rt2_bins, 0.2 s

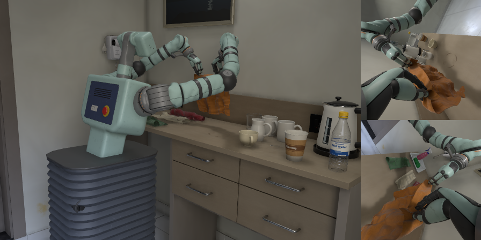R 620 -114 1138, 34 -1 -94, 3 100 0, 0, tips 14 35 105, 19 46 105, 3 42 106. L 619 42 1136, 34 0 -94, 0 100 0, 0, tips 15 -39 105, 17 -49 105, 3 -39 106. Base. Camera -782 -1291 1259, 68 71 -20, 73 -69 2

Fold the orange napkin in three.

0 130 129 127 128 128 128 255 128 128 128 128 128 128 128 128 128 130 129 127 128 128 128 255 128 128 128 128 128 128 128 128 128 128 128 128
